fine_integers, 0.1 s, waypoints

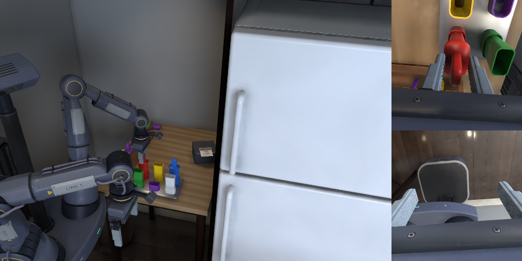R 418 -156 332, 0 0 -100, 0 -100 0, 110. L 250 414 125, 0 0 -100, -1 -100 0, 32. Base. Camera 743 -785 1114, -17 82 -54, 98 22 3
41771,-15551,33165,31402,18,-31,11000,24978,41432,12510,-31383,187,51,3244,0,0,0

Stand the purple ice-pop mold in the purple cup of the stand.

41772,-15550,33143,31405,17,-15,11000,25001,41459,14033,-31319,150,65,3244,-43,2,1
